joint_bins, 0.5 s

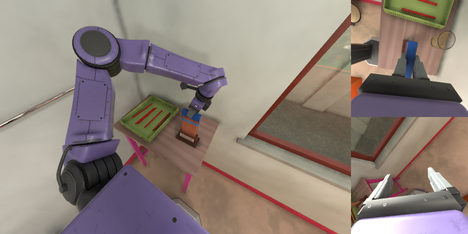R joints 137 136 88 141 43 124 -7, 298 -480 293, 58 -6 -81, -46 -84 -27, 94. L joints 138 30 45 104 87 101 115, 477 206 237, -3 30 -95, 100 7 -1, 21. Torso joints 772. Base. Head 35 49. Camera 114 45 657, 54 38 -75, 57 -82 0

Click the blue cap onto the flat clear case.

128 128 128 128 128 128 128 255 123 129 127 130 126 123 133 1 128 128 128 128 128 128
